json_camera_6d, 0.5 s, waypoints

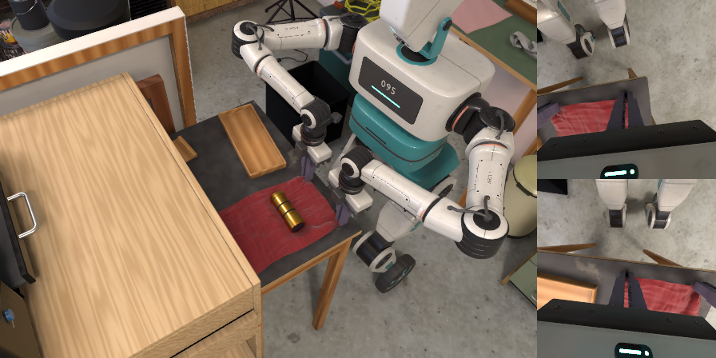R 117 -12 1313, -1 59 80, 50 70 -51, 8. L 206 113 1222, -1 59 81, 50 70 -51, 7. Base. Camera 1064, 1 -59 -81
{"right": {"position": [0.117, -0.012, 1.313], "rotation": [0.867, -0.394, 0.305, 0.498, 0.701, -0.511], "gripper": 0.008}, "left": {"position": [0.206, 0.113, 1.222], "rotation": [0.867, -0.399, 0.298, 0.498, 0.701, -0.510], "gripper": 0.007}, "base": [0.000, 0.000, 0.000]}

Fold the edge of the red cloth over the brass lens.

{"right": {"position": [0.120, -0.007, 1.313], "rotation": [0.867, -0.399, 0.298, 0.498, 0.701, -0.510], "gripper": 0.001}, "left": {"position": [0.204, 0.111, 1.227], "rotation": [0.868, -0.397, 0.299, 0.497, 0.702, -0.510], "gripper": 0.002}, "base": [0.000, 0.000, 0.000]}
